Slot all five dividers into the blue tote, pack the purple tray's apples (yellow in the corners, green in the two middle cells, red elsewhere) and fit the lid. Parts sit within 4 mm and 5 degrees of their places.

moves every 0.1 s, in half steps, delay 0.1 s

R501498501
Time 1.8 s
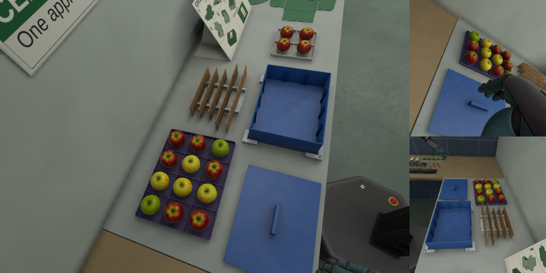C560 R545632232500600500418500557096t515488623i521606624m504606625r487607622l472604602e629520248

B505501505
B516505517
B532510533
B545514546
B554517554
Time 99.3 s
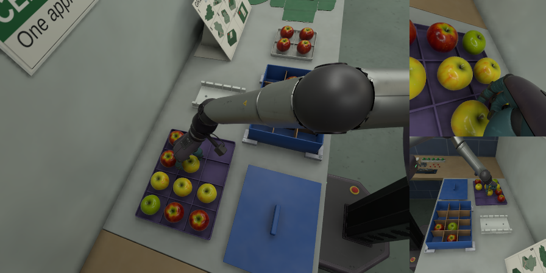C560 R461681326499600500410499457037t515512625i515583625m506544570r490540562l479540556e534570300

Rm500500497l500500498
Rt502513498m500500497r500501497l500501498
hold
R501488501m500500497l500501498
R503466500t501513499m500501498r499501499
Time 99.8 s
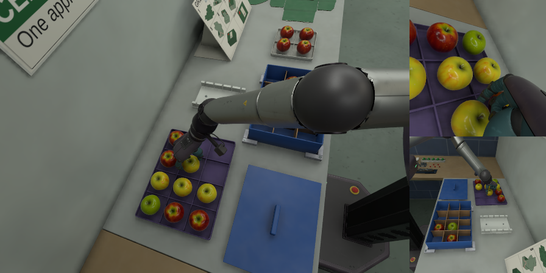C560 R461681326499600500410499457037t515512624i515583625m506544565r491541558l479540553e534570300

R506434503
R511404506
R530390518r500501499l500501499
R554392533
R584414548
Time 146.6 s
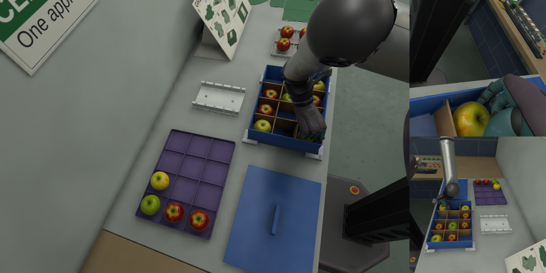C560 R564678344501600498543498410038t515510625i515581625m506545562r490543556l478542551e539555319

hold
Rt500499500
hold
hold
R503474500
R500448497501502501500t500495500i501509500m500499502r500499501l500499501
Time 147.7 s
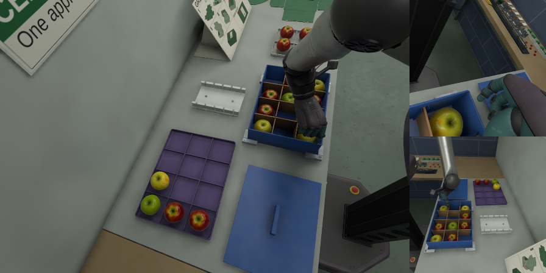C560 R556664339501600499530499405047t515505624i515590626m506544570r490541561l479540555e544542311

R379494418499538501500l500500504
R380498417499536501500l500500502
R380500417499536501500r500500501
R380500417499538501500
R379500418499538501500
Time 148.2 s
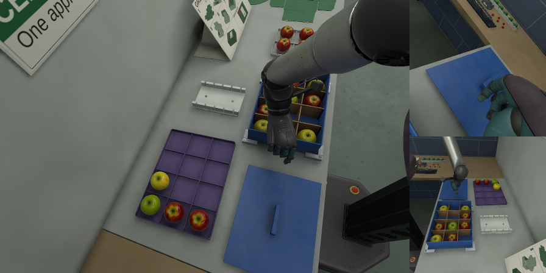C560 R532663322501600499504499400046t515505625i515589626m506543574r490540566l478539559e544541301

R379500418499538501500
R379500418500536503500
R380500417500536503500
R380500417500536503500
R380500417499538501500
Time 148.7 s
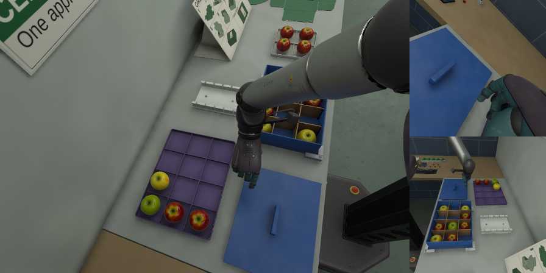C560 R506663304500600499478499402046t515505625i515589626m506543574r490540566l478539559e544543292

R379500418499538501500
R380500420500538503500
R380502420500538503500
R384514421500540503500
R392532428501540501500
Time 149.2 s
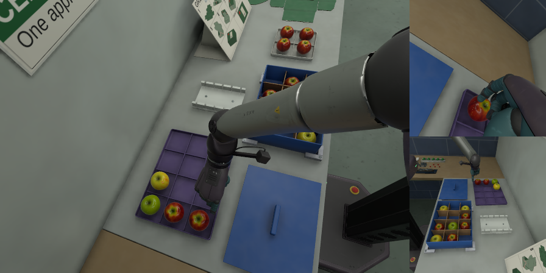C560 R481663287500600498453498412046t515505625i515589626m506543574r490540566l478539559e543549284

R420548447501536501500
R453554468501528501500
R481542488500518503500
hold
hold
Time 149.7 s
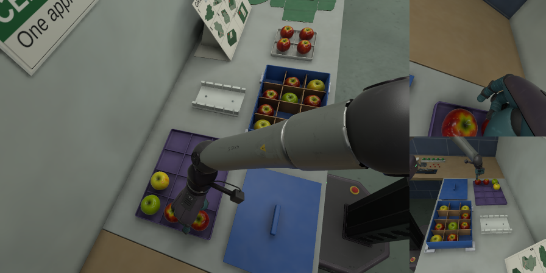C560 R468672278500600499436499424046t515505625i515589626m506543574r490540566l478539559e540557280

hold
hold
R503516506
R503534506t500503500i500497500e490532499
R503548506
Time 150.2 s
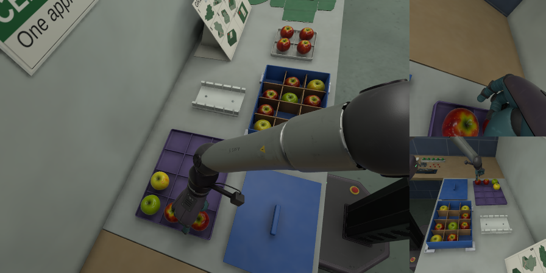C560 R468673278499600499435498424046t515505625i515589626m506543574r490540566l478539559e540558280

R503548503
R503532503t500503500i500497500
Rt500499500i500501500
Rt500504500i500496500m500500499r500500499
Rt500508500i500492500m500500497r500500497l501501498
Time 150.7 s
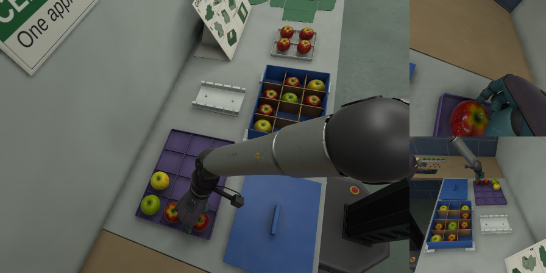C560 R468681279499600499435498424041t515509625i515585626m506543574r490540566l478539559e538564281

Rt501512499i501488499l501501497
Rt501512499i501488499m500500497r500500497
Rm500500497r500500497l500500498
Rt500514499i500487499m500500497r500500497l500500498
Rm500500497r500500497l500500498
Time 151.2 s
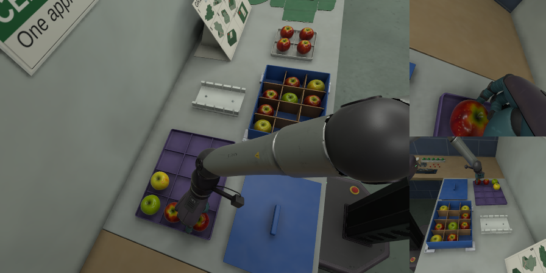C560 R468681279499600499435498424036t515511625i516582626m506544569r490540561l479540556e538564281

Rm500500497r500500497l501501498
hold
Rm500500497r500501498l500501498
hold
hold
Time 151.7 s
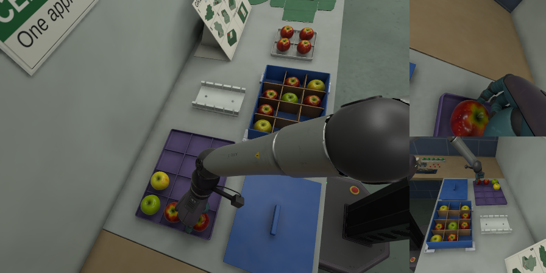C560 R468681279499600499435498424036t515512625i515582625m506544565r490541558l479541552e538564281

R503478500m500501498r499501499l500501499
R504452501
R507418504500504500500
R516394513500508500500r500501499
R539390532500512500500
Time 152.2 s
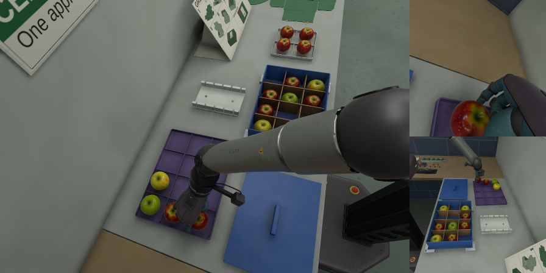C560 R469671279499600499434498425036t515512625i515582626m506545563r490542557l478542551e541556280

R563400550500514500500
R587428568500514500500
R600456581500514500500
R609480589500512500500
R611494589499512499500e519460532
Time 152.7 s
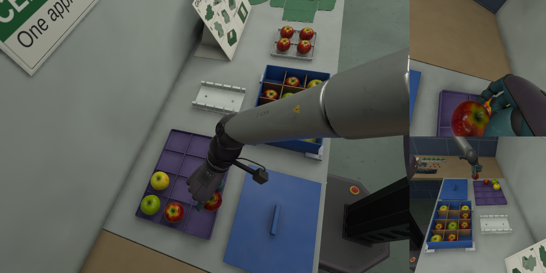C560 R485657292498600499427498432036t515512625i515582626m506545563r490542556l478542551e549538283

R613498590499512499500e513470532
R614500589499512499500
R613500590500512500500
R613502590501510499500
R613500590501510499500
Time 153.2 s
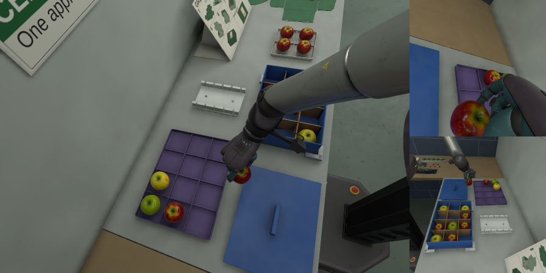C560 R507658311498600499421498438036t515512625i515582626m506545563r490542556l478542551e551532291

R611500589501512499500
R613500588500512500500e494500555
R613500590500512500500e491506561
R613500590499510499500e490512568
R613500590499512499500
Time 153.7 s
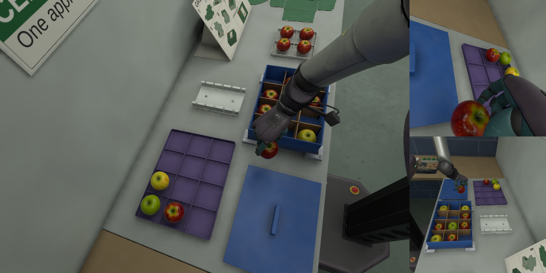C560 R530658329498600499417498445036t515512625i515582626m506545563r490542556l478542551e550532303

R613502590499512499500
R614502589500512500500
R613502590501510499500
R613500588501510499500e501530593
R613500588501512499500
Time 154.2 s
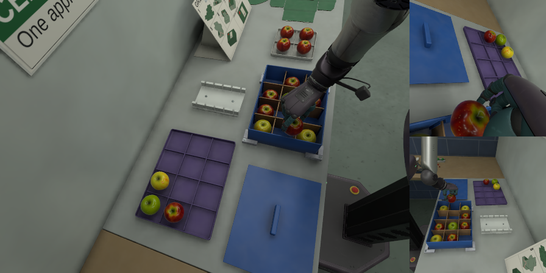C560 R550658346498600499413498451036t515512625i515582626m506545563r490542556l478542551e550535318

R607500585500512500500
R591500572500510500500
R570500554
R544500532499504499500
hold
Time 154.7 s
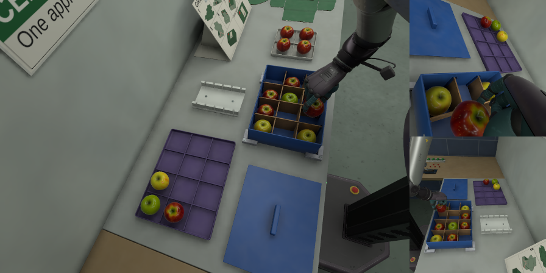C560 R569658361498600499410498457036t515512625i515582626m506545563r490542556l478542551e552540337

Rt499513499i502486499
hold
hold
hold
R499530499503500494500t502514498i501487498
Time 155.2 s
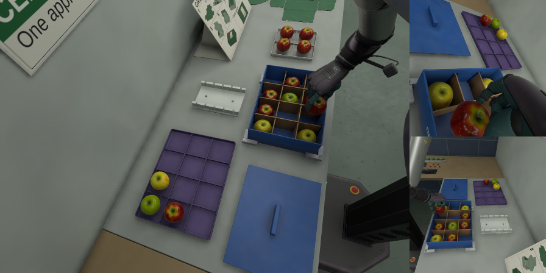C560 R570658362498600499409498458037t513512625i516582626m506545563r490542556l478542551e553541340

R496562496506498491500
R496588496506498491500e466572512
R497590497
R501576499
R504554499t501510499i500490499
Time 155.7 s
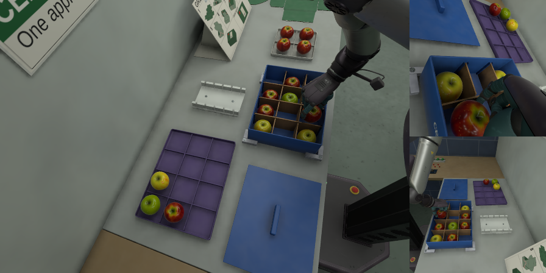C560 R569672362503600501410503457036t514512624i516582625m506545563r490542556l478542551e548551341

R503530500t500503500i500497500
R501510499t500499500i500501500
Rt500498500i500502500
hold
hold
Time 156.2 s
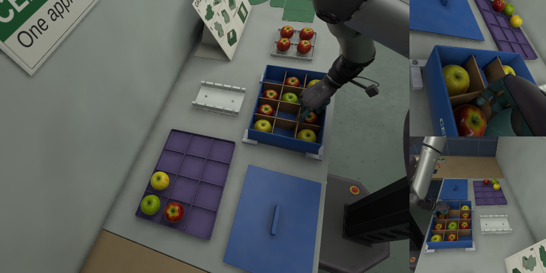C560 R569677362503600502410503457038t514510624i516583625m506545563r490542556l478542551e547557344

Rt500499500i501502500
Ri501503500
hold
R501498496
Ri501503500
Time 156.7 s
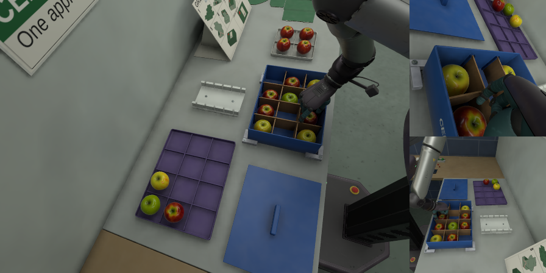C560 R569677362503600502410503457040t514509624i516583625m506545563r490542556l478542551e547557344

Ri501504500
hold
hold
R501478496
R499454496t500495500i500509500m500500502r500499501l500499501
R477428489500508500500t501496500i500509500m500499506r500497503l500500503
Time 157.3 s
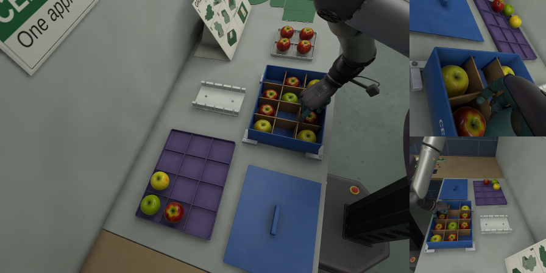C560 R569675362503600501410503457041t514509624i516585625m506545563r490542556l478542551e547556344

R452418481500516500500i499508499r500498506l501498505
R419434469500520500500i499502499m500500506l500499503
R393458460500522500500i499497500m500500506r500500503l501498504e497438397
R376482455500522503500i499496501r500500502e490458398
R369492451500522503500i500496501m500500503r500500502l501499503
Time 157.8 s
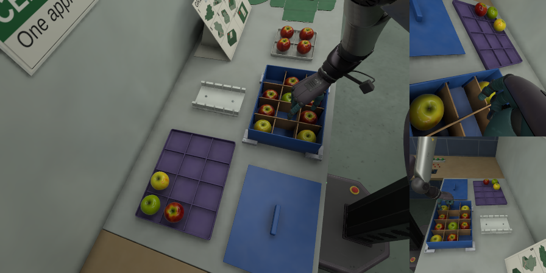C560 R556663357503600501405503468047t515505624i515591625m506544572r490540562l479539557e549541330

R369498451500522503500i500498500r500500502l500500502
R369498451500520503500r500500502
R369500451500520503500r500500502
R368498452500520503500e499492429
R369498451500522503500e498498434
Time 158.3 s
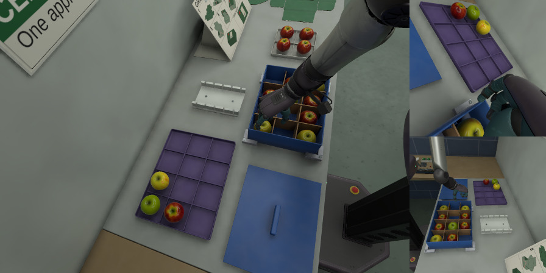C560 R529663347502600501402502482046t515505624i515589625m506544574r490540566l479539559e548536312

R369498451500522503500e498502439
R369500451500520503500e497506449
R371500452500520503500e495510456
R369498454500520503500e494514463
R371498452500522503500
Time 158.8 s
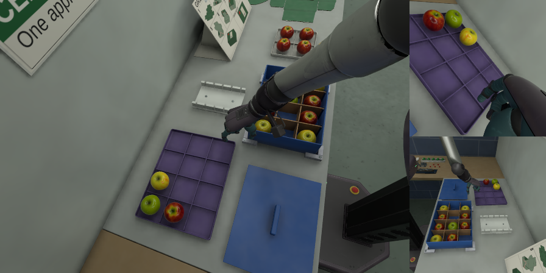C560 R501663337501600500400501497046t515505624i515589625m506544574r490540566l479539559e548536300

R369498454501522501500
R371498452501520501500
R371498452500520503500
R375502454500520503500
R391502460500518503500
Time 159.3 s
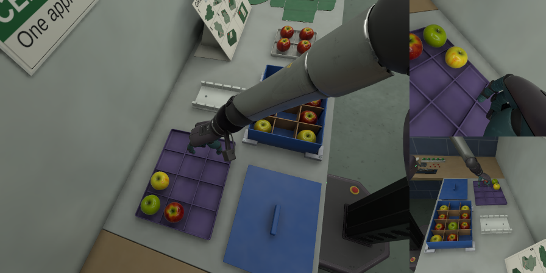C560 R474663326501600500401501512046t515505624i515589625m506544574r490540566l479539559e546539298

R405498469501516504500
R418490478501514504500
R415490473500514503500
R401494465500516503500
R388506458499518501500
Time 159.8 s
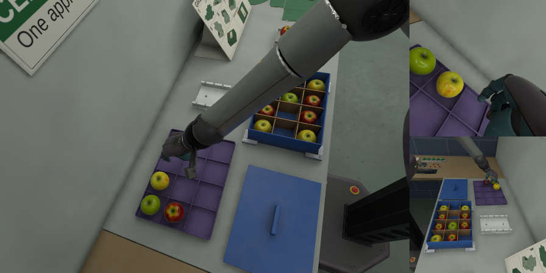C560 R454663319500600501403499523046t515505624i515589625m506544574r490540566l479539559e543546320

R383524456500522503500
R402540463499522501500
R435552475500520503500
R467546488500514503500
R489530494
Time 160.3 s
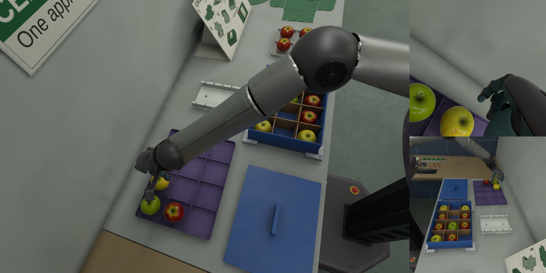C560 R434671312499600501407499537046t515505624i515589625m506544574r490540566l479539559e534570316

R499512499
hold
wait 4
R503496503
R504496504
hold
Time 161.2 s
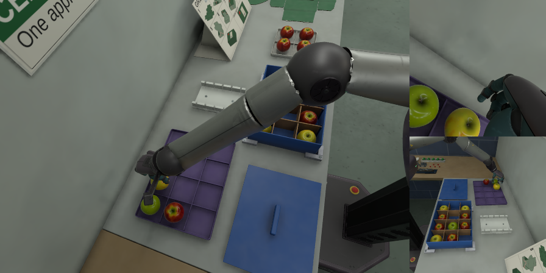C560 R433673311498600501408498538046t515505624i515589625m506544574r490540566l479539559e534572315

hold
hold
R504516501
R504534501t500501500i500499500
R504548501t500505500i500494500r500500499
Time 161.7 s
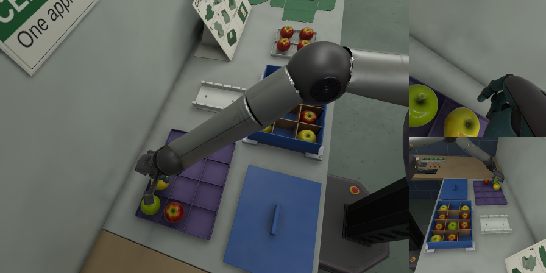C560 R433674312498600501408498538046t515505624i515589625m506544574r490540566l479539559e534572315

R504546501t500503500i500497500r500501500
R504532501t500505500i500495500
Rt500500501i500501500r500500501
Rt500499500
Rt500501500i500498500
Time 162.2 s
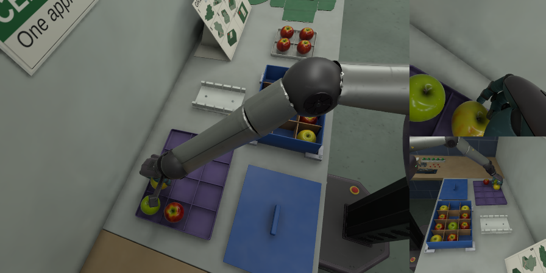C560 R433681312498600501408498538041t515508625i515584625m506544574r490540566l479539559e533579314

Rt500507500i500492500m500500499r500500498l500500499
Rt501512499i501487499m500500497r500500497l501500497
Rt501514499i501486499r500500497
Rt501514499m500500497r500500497l501501497
Ri501486499m500500497r500500497
Rm500500497r500500497l500500498
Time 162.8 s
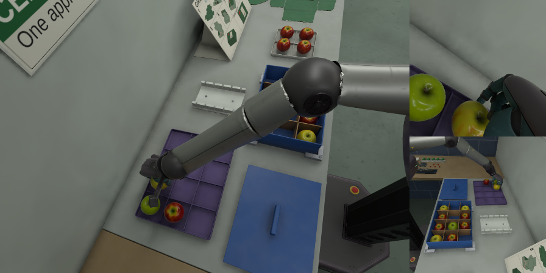C560 R433681312498600501408498538038t515510624i515582625m506544570r490540562l479540556e533579314

Rm500500497r500500497l500500498
hold
Rt501514499m500500497r500501497l500501498
hold
R503486500m500500497l500501498
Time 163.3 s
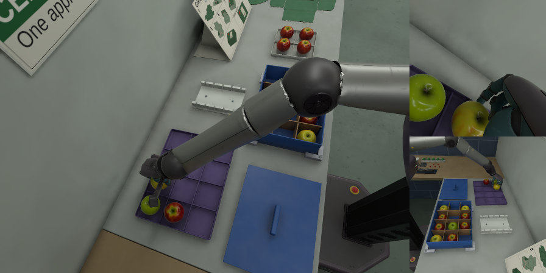C560 R433681312498600501408498538038t515510625i515582625m506544566r490540558l479540553e533579314

R503464500m500501498r500501498
R506430506500504500500e506450514
R513398513500510500500
R530384526500516500500m500501499r499502499l500501499
R557392547500520500500
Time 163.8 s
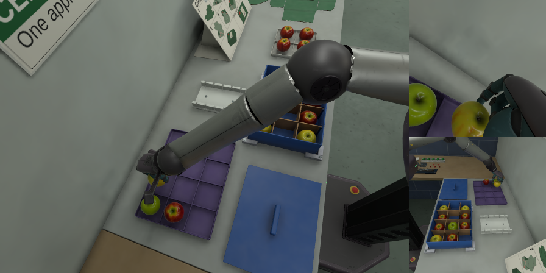C560 R435668313498600501409498542038t515510625i515581625m506545563r490542556l478542551e535567316

R582418568500522500500
R600448586500522500500e543394522
R609474595500522500500
R613490599499520499500
R614496598499520499500
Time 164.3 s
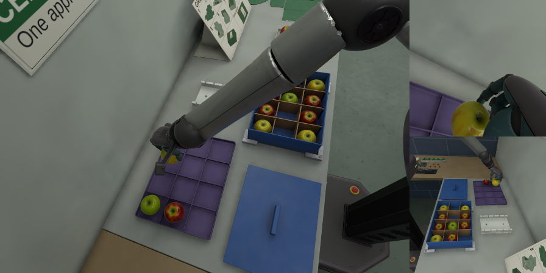C560 R453657330498600501417498555038t515510625i515581625m506546563r490543556l478542550e543545318

R616498599500518500500
R616498599500518500500e527454493
R616500599501518499500
R614500598500518497500
R616500599501520499500e515476493
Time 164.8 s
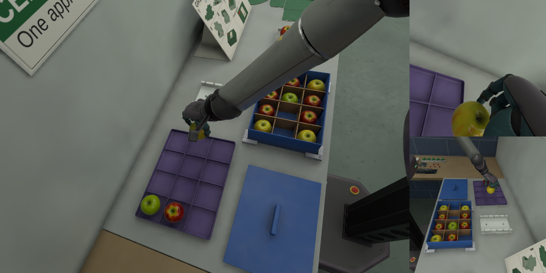C560 R476657350499600501425498566038t515510625i515581625m506546563r490543556l478542550e549535316

R614500598500520500500e526474531
R616500599500520500500e539474574
R617500600499518501500e552474604
R616500599500518500500e558478607
R614500598500518500500e559482600
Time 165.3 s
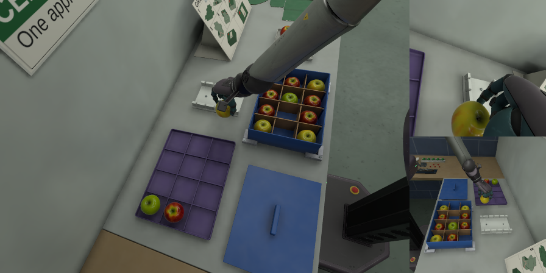C560 R499657370499600502434498575038t515510625i515581625m506546563r490543556l478542550e557529330

R613500596500518500500e563486593
R614500598500518500500e571490594
R614502598500518500500e580494598
R614500598500518500500e590498599
R614500598500518500500e592500589
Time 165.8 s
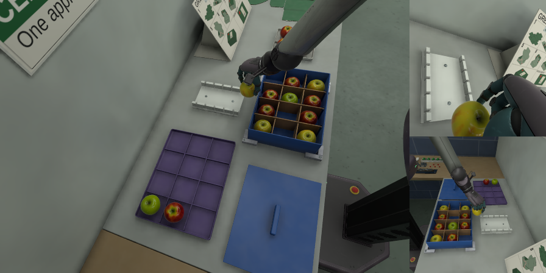C560 R522658390499600502445498583038t515510625i515581625m506546563r490543556l478542550e572527350

R613498596500518500500e597504581
R612500595500518500500
R602500585500516500500
R583500570500514500500t500514499e570506543
R557498547e553506532
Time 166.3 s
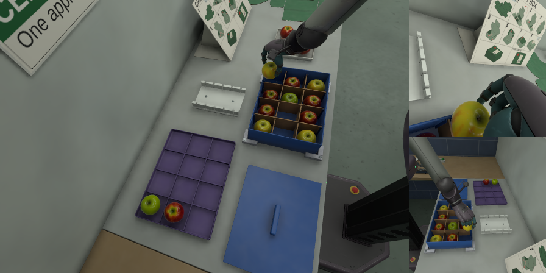C560 R541658408499600502454498589038t515510625i515581625m506546563r490543556l478542550e588527362

R533498524
R514498508
hold
hold
hold
hold
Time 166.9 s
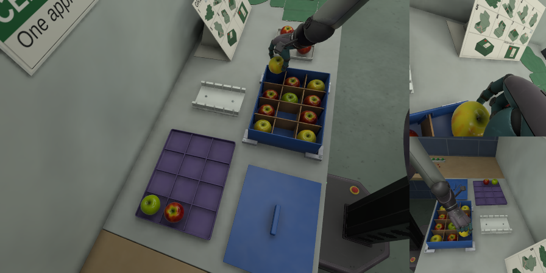C560 R546658413499600502457498590038t515510625i515581625m506546563r490543556l478542550e595528366

hold
R500498497
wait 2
R500530497500502500500
R501564496
R501592496
R501596499e516592569
R501578499
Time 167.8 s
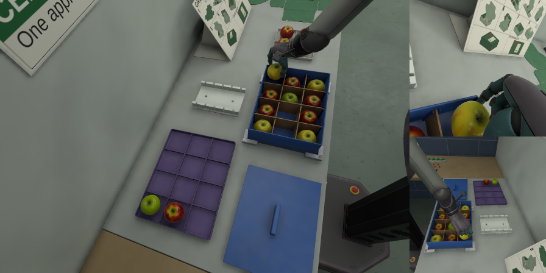C560 R546668412500600501457499590038t515510625i515581625m506546563r490543556l478542550e594535372

R503556497t500511499i501490499
R503528497t500504500i500497500
Rt500499500i500501500
Rt500498500i500502500
hold
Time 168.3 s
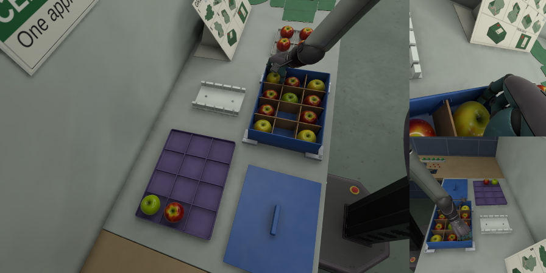C560 R546678412499600502458498590040t514509625i514582625m506546563r490543556l478542550e597546380

Rt500499500
Rt500501500i500502500
Rt500501500
hold
R500486497i501503500
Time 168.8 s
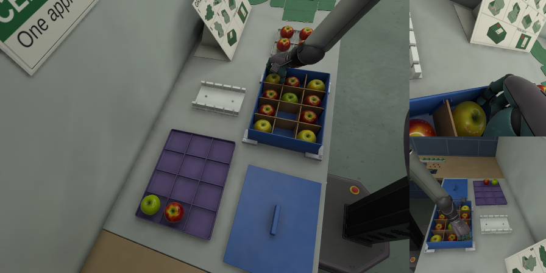C560 R546678412499600502458498591041t514509625i514583625m506546563r490543556l478542550e597546380

R501462499
R491436489500496500500t500496500i501508500m500499504r500499502l500499501
R478414471500490500500i501508500m500498507r500498506l501498505
R457420444500484500500t501497500m500498507r500499504l500498504
R435442415500482500500i501502500m500499507r500497504l501498506e460446447
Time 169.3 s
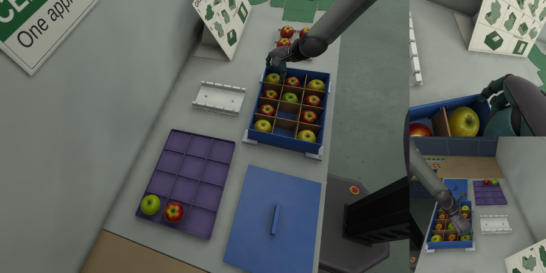C560 R544668410499600502455498589046t514506625i515590626m506544568r490541559l478541554e597539376

R422470396500482500500i500498500r500498504e444470454
R415488387500482500500m500500503l501499504e433488460
R412496387500482500500i499498500
R412500384500482500500m500500501r500500502
R412500384500482500500r500501502
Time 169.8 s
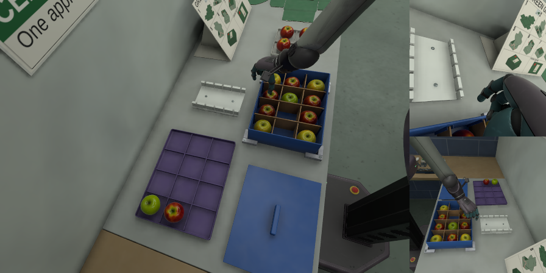C560 R526662387499600502443498582046t515505625i515589626m506543574r490539564l479539559e584532365

R412500384500484500500
R412500384500484500500e429508453
R412500384500484500500
R412500384500482500500
R412500384500482500500
